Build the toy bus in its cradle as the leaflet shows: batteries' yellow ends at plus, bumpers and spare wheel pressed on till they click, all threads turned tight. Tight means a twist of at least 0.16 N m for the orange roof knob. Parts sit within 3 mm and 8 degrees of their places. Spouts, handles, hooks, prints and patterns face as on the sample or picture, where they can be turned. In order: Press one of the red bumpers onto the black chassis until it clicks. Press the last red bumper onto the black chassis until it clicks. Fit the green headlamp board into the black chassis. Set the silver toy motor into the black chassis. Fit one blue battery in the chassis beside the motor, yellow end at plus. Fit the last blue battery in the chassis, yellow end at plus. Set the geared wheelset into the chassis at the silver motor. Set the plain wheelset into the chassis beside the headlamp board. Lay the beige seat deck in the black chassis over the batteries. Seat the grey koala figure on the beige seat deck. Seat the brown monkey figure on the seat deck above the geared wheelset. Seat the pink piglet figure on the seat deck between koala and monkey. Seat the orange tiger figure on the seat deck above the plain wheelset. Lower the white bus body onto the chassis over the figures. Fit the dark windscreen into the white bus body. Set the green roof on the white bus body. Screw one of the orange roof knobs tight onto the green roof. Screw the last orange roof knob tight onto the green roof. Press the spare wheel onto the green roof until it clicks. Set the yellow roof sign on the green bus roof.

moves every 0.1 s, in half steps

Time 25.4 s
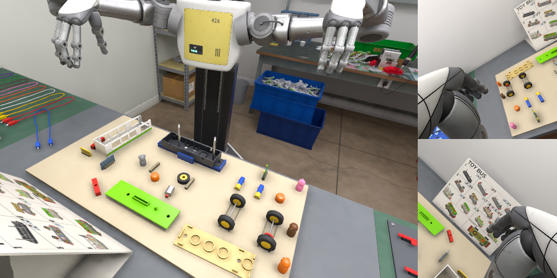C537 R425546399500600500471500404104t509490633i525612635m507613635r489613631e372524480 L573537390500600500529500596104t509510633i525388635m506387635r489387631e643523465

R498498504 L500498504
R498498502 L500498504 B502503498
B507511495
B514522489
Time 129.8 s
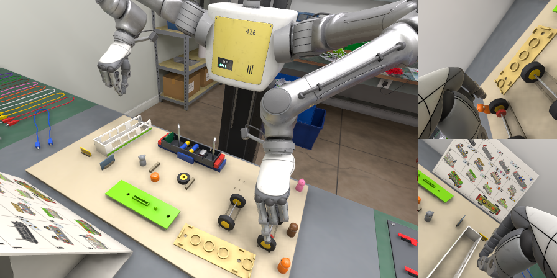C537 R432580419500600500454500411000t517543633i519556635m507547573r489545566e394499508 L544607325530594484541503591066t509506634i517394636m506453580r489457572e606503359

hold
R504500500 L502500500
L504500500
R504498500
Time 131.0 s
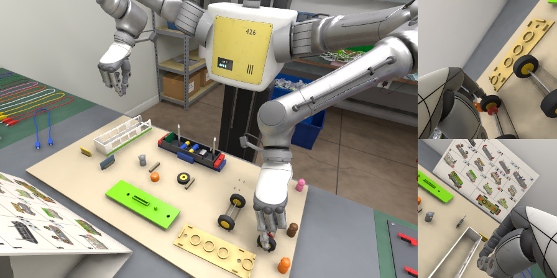C537 R432580419500600500454500411000t517543633i519556635m507547573r489545566e394499507 L544613325530594484541503591066t509506634i517394636m506453580r489457572e604507357

hold
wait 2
L502498500t500498500i499499499
Lt501496500i500500499
Li500500499
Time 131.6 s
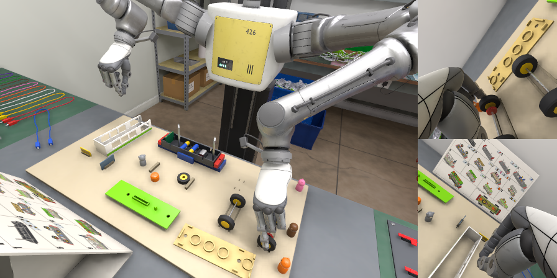C537 R432580419500600500454500411000t517543633i519556635m507547573r489545566e394499507 L544613325530594484541503591064t510505634i516396636m506453580r489457572e604507357

Lt501497500i500498499
Lt501497500
Lt501496500i500492498
Lt500496500i500497499m500500499r500500499
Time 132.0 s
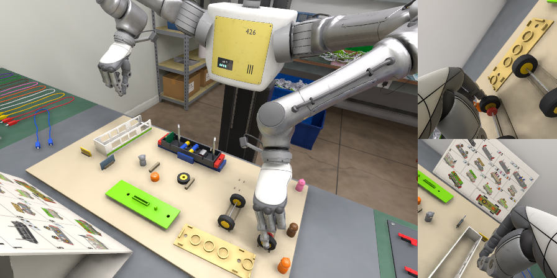C537 R432580419500600500454500411000t517543633i519556635m507547573r489545566e394499507 L544613325530594483541503591059t510500634i516397637m506453580r489457572e604507357

Lt500491501i500504501m500500497r500500497
Lt500485500i500515502m500500496r500500497
Lt500486500r500500497
Lt500487500m500500497r500500497
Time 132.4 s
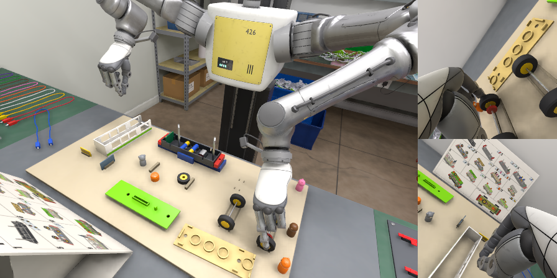C537 R432580419500600500454500411000t517543633i519556635m507547573r489545566e394499507 L544613325530594484541503591054t511496634i516398637m506453577r489457568e604507357

Lt500486500i500511501m500500497r500500497
Lt500487500m500500497r500500497
Rt501504499 Lt500487500m500500497r500499497
Lt500487500m501500497r500499497
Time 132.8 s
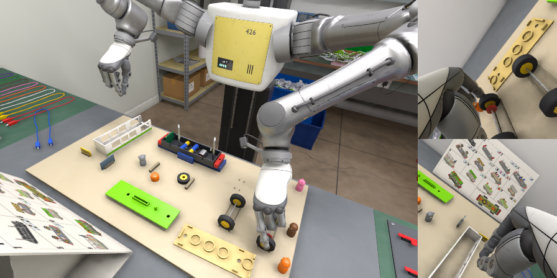C537 R432580419500600500454500411000t517543633i519556635m507547573r489545566e394499507 L544613325530594484541503591054t511496634i516398637m506453573r489456564e604507357

L500486504t500487500m501500497r500499497
L498464506t500487500m500500497
L488448525t500487500m500499498r500499498
L469444554t500487500m500499498
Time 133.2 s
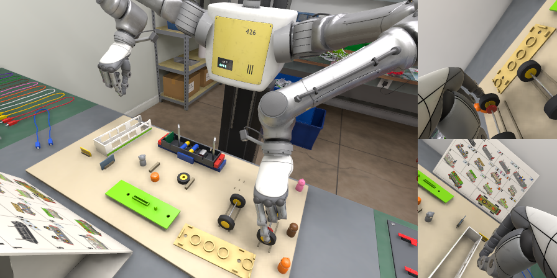C537 R432580419500600500454500411000t517543633i519556635m507547573r489545566e394499507 L543607327530594483541503591054t511495634i516398637m507453569r489455561e605503358

Rt501503499 L455444575t500487500m500499499r500498499
L447444585t500487500m500499499
L444444592t500487500e434462508
L444446594t500487500e427460511
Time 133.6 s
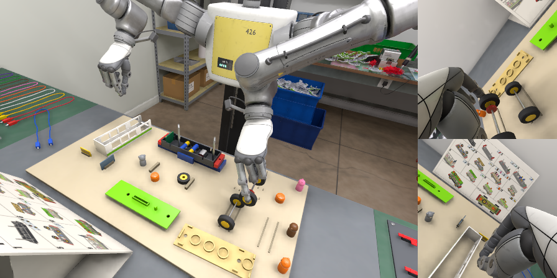C537 R432580419500600500454500411000t517543633i519556635m507547573r489545566e394499507 L533597342530594483542503591055t511495634i516398637m507452568r489453560e595495360

L446446592t499487500e425462515
L446444592t499487500
R502498502 L446446592502498500500t499487500
L446446592t499487500
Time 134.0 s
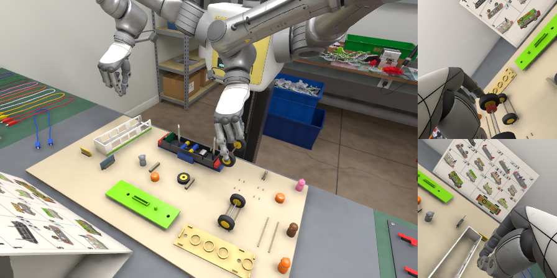C537 R432580419500600500454500411000t517543633i519556635m507547573r489545566e394499507 L519583364530594483541503591055t511495634i516398637m507451568r489453560e580487364

L446452594t499487500
L444462596t499487500i501512501
L449500583t499487500e404494528
L464554560t499487500e403530512
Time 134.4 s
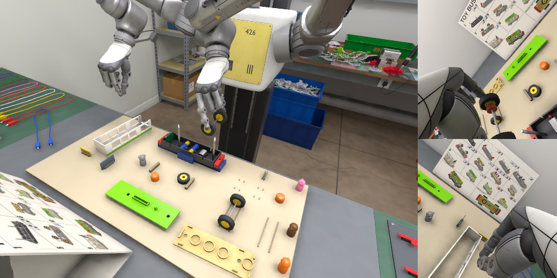C537 R432580419500600500454500411000t517543633i519556635m507547573r489545566e394499507 L507577383530594483541503591055t511495634i517398636m507451568r489453560e560482371

L482590533502500500500t499487500e416560497
L495600512t499487500e437570488
L502586504t499487500e455564487
L504562502t499487500e471548490
